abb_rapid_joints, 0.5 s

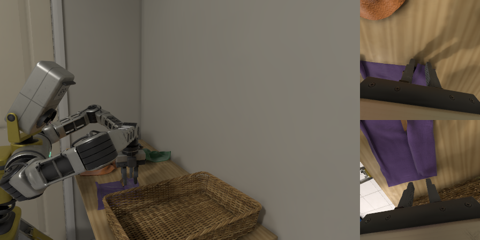R joints 125 40 -111 109 -64 84 -23, 396 -150 88, 0 0 -100, 100 -6 0, 30. L joints 112 22 -109 97 109 -78 -25, 430 54 16, 0 0 -100, 100 -9 0, 26. Torso joints 278. Base. Camera 181 -1028 532, 43 88 -21, 90 -43 4
T_ROB_R: MoveAbsJ [125.4,40.0,-111.0,109.4,-63.8,84.4,-23.4], vmax, fine, tool0;
T_ROB_R: g_MoveTo 29.7;
T_ROB_L: MoveAbsJ [111.5,21.6,-108.7,97.2,109.0,-77.6,-25.0], vmax, fine, tool0;
T_ROB_L: g_MoveTo 25.7;
Set_torso [277.9];
Set_base [0.0,0.0,0.0];

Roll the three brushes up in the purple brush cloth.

T_ROB_L: MoveAbsJ [111.3,21.5,-108.8,97.2,108.7,-77.3,-24.9], vmax, fine, tool0;
